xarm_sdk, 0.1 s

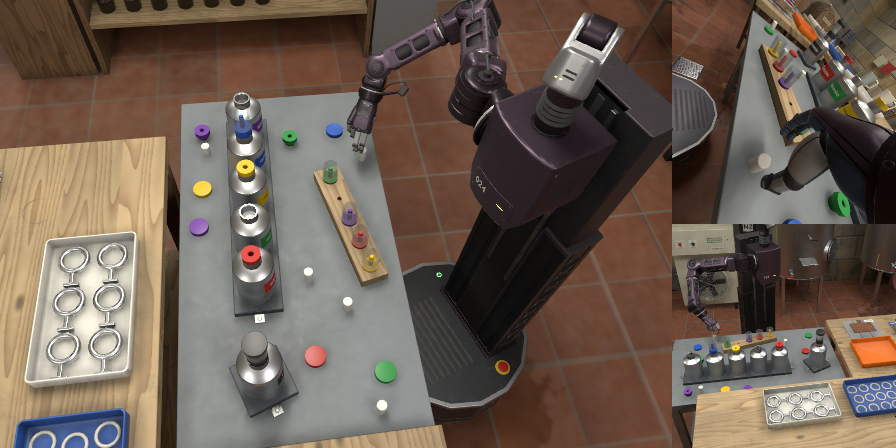R 147 -424 80, 0 0 -100, 78 63 0, 57, tips 13 4 104, 19 74 105, 5 74 105, -8 34 55, -18 33 50. Base. Camera 715 400 1250, -27 -45 -85, -88 47 4
arm.set_servo_cartesian([146.7, -424.3, 80.2, 179.9, -0.2, 128.8])
arm.set_gripper_position(604)
arm.move_thumb(12.6, 4.3, 104.3)
arm.move_index(19.3, 74.1, 105.1)
arm.move_middle(5.4, 74.1, 105.0)
arm.move_ring(-8.5, 34.3, 55.1)
arm.move_little(-17.6, 33.0, 49.9)
base.move(0.0, 0.0, 0.0)

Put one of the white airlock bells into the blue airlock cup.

arm.set_servo_cartesian([147.6, -424.3, 61.4, 179.9, -0.2, 128.8])
arm.set_gripper_position(493)
arm.move_thumb(12.6, 10.3, 104.3)
arm.move_index(20.3, 68.1, 105.0)
arm.move_middle(5.4, 69.1, 105.0)
arm.move_little(-17.4, 33.1, 50.0)
